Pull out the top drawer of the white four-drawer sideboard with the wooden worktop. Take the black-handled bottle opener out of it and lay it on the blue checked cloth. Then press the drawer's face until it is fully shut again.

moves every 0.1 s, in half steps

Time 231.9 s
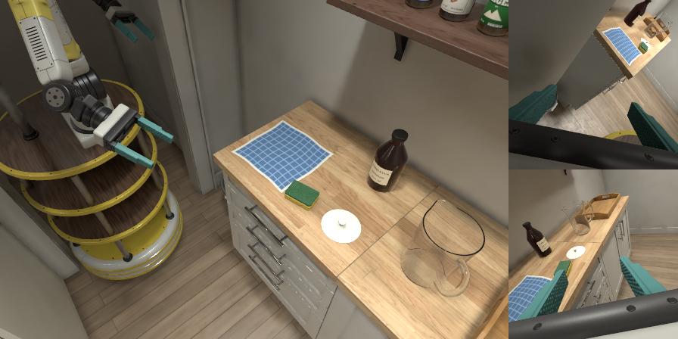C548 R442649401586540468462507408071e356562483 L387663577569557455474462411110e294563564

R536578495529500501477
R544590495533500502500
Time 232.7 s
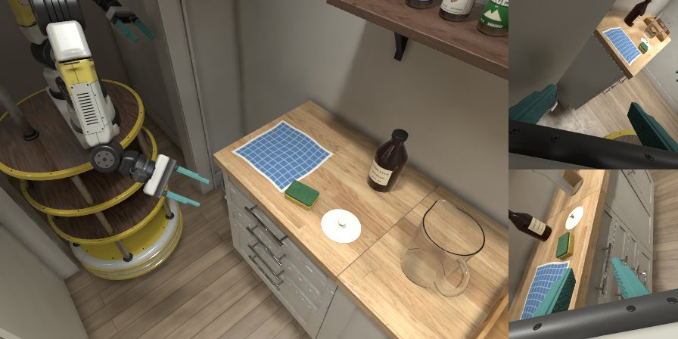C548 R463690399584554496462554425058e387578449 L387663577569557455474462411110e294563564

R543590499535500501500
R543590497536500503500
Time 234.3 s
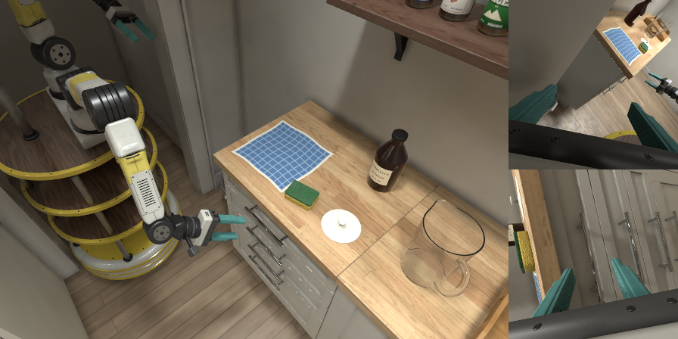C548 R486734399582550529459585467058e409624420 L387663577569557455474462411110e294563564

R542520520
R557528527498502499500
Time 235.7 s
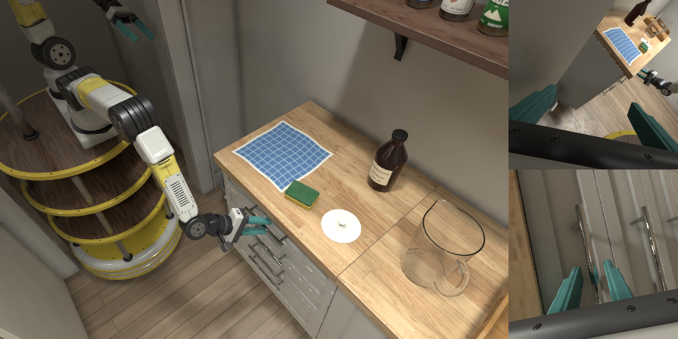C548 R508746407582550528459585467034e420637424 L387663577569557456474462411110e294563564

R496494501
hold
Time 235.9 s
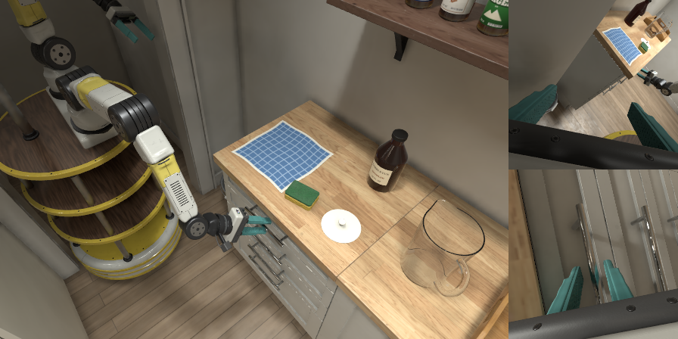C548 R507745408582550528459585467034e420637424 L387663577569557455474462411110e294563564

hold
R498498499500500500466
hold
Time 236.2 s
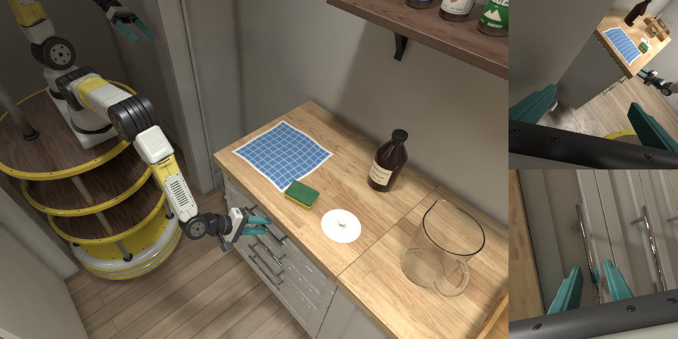C548 R507745407582550528459585467034e420637424 L387663577569557455474462411110e294563564

hold
hold
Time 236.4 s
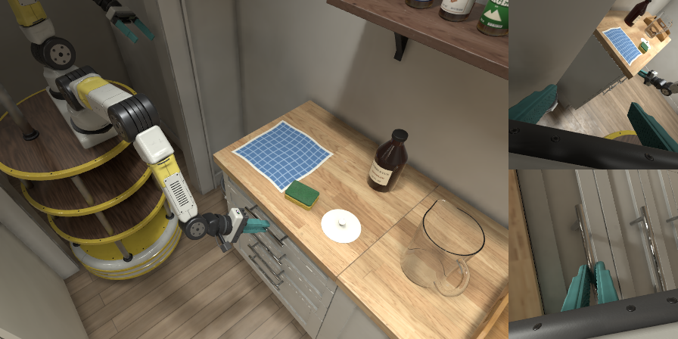C548 R507746407582550527459585467012e420637424 L387663577569557455474462411110e294563564

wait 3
R493494498
R485494491
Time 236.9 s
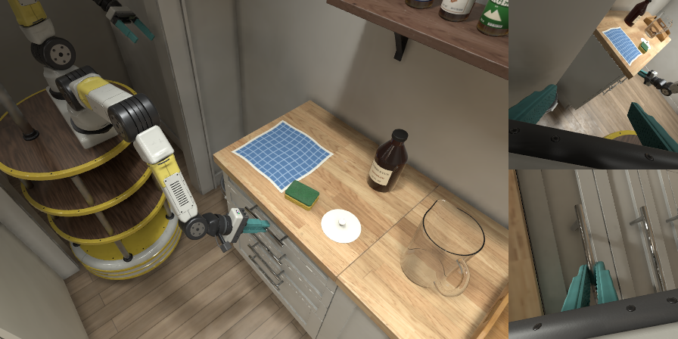C548 R507746407582550527459585467012e420637424 L387663577569557455474462411110e294563564

R472494480
R456494468
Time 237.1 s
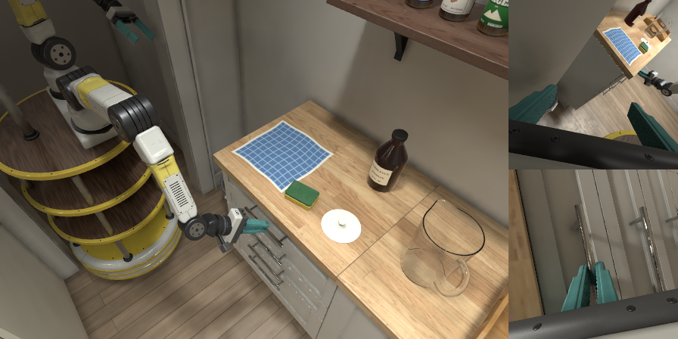C548 R507746407582550528459585467012e419637423 L387663577569557456474462411110e294563564

R438494454
R423494442
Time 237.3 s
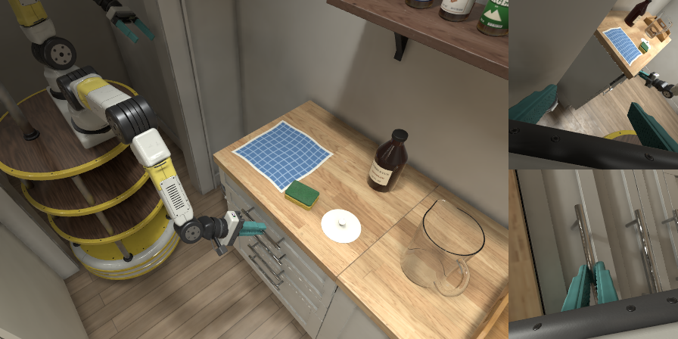C548 R502746403582550528460585467012e417637421 L387663577569557455474462411110e294563564

R420494438
R428494445
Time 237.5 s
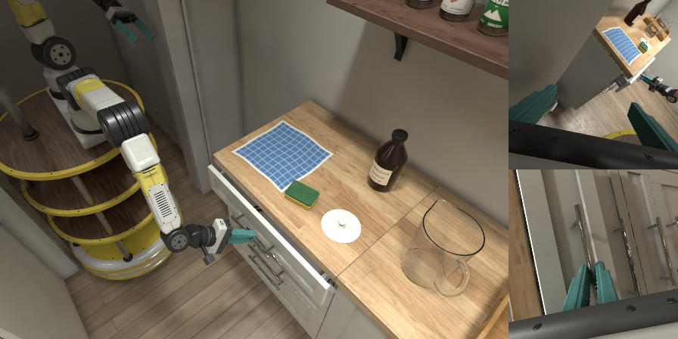C548 R493746396582550528459585467012e413637417 L387663577569557455474462411110e294563564

R430494446
R427494443 L498500501
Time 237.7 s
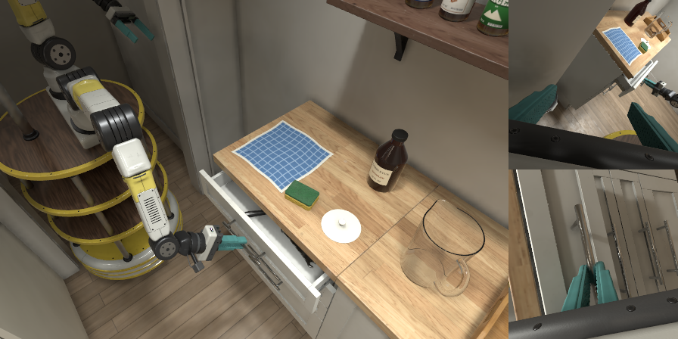C548 R488746392582550528459585467012e409638415 L387663577569557455474462411110e294563564

R422494440
R422494440
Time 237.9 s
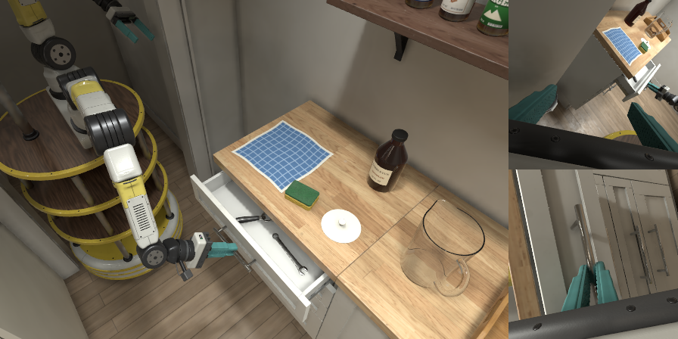C548 R478746384582550528459585467012e405639411 L387663577569557455474462411110e294563564

R423494442 L496498501
R425494441
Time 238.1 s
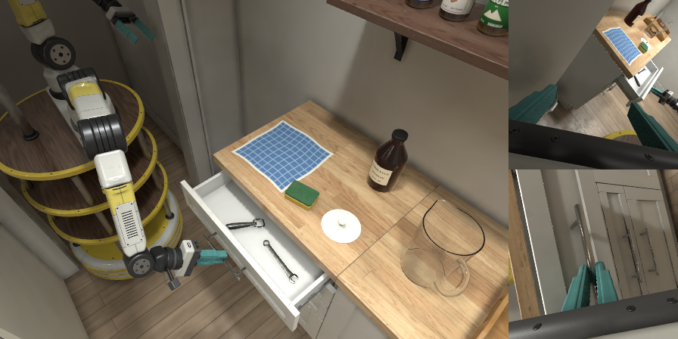C548 R471746378582550528459585467012e401640408 L387663577569557455474462411110e294563564

R423494442
R422494440
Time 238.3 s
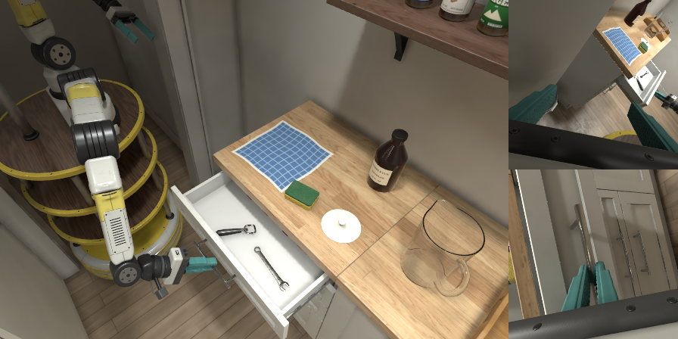C548 R465746373582550529459585467012e397642406 L387663577569557455474462411110e294563564

R425494443
R431494448
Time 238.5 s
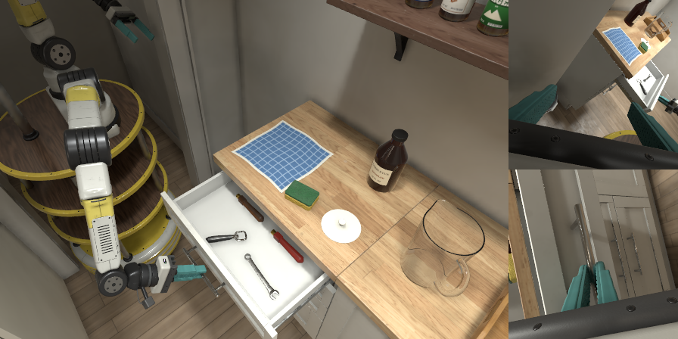C548 R455746366581550529459585467012e392645403 L387663577569557455474462411110e294563564

R441494456499502498500
R449494462
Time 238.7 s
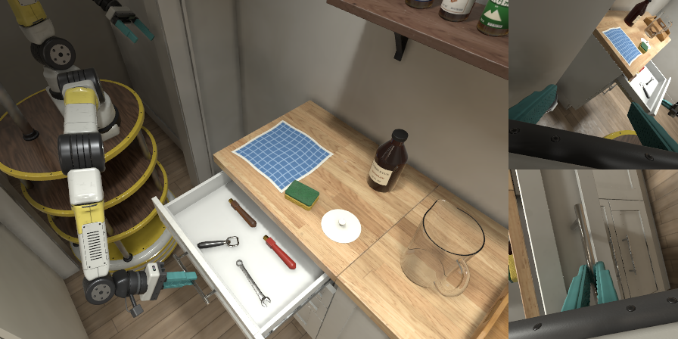C548 R449746361581550529459585467012e389647401 L387663577569557455474462411110e294563564

R461494471
R472494480500502500500
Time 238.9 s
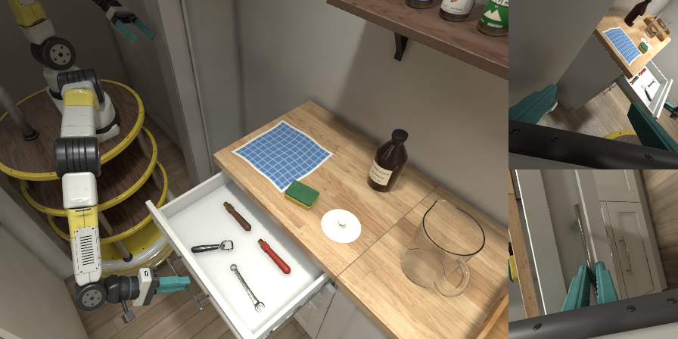C548 R445746357581550529459585467012e386649400 L387663577569557455474462411110e294563564

R482496488
hold
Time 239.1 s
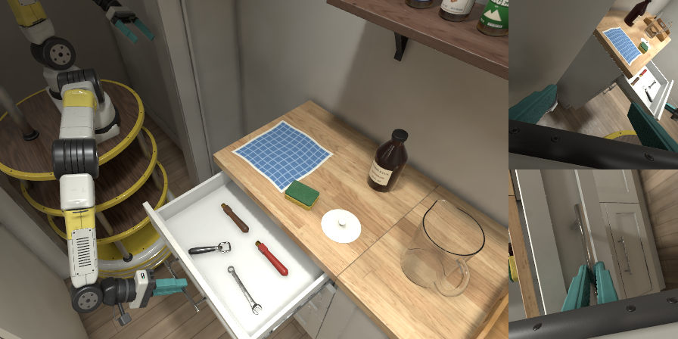C548 R444746356581551529459585467012e385650399 L387663577569557455474462411110e294563564

hold
R496494499500500500524
hold
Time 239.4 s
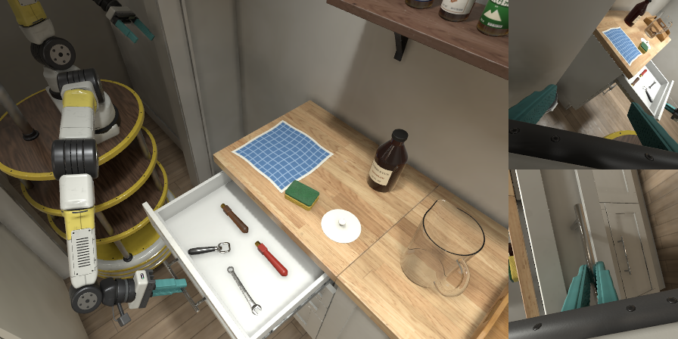C548 R443746356581551529459585467012e385650399 L387663577569557455474462411110e294563564

hold
hold
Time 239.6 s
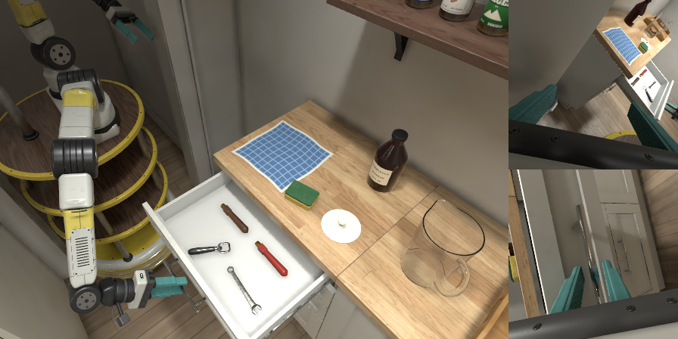C548 R443745356581551529459585467036e385649399 L387663577569557455474462411110e294563564

R498502501
R487494497
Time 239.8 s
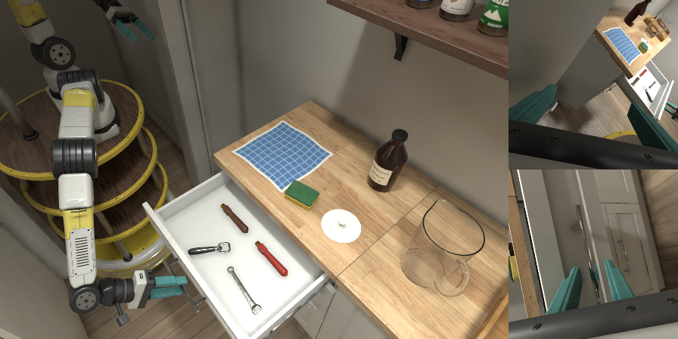C548 R443745356581551529459585467036e385650399 L387663577569557455474462411110e294563564

R471480493
R463464493492494502500
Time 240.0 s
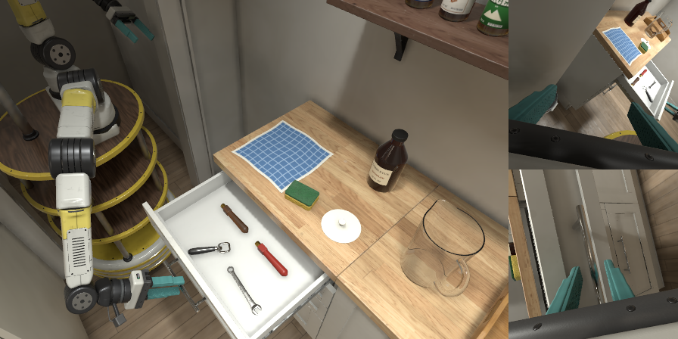C548 R440743355581551529459585467036e383648399 L387663577569557455474462411110e294563564

R462448498485486506500
R477442508480480509500
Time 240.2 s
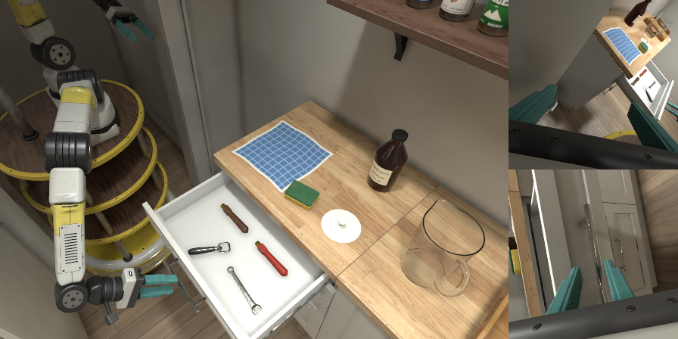C548 R436738354579554529459582460036e383642400 L387663577569557456474462411110e294563564

R496448516478478512500
R505452519476476512500
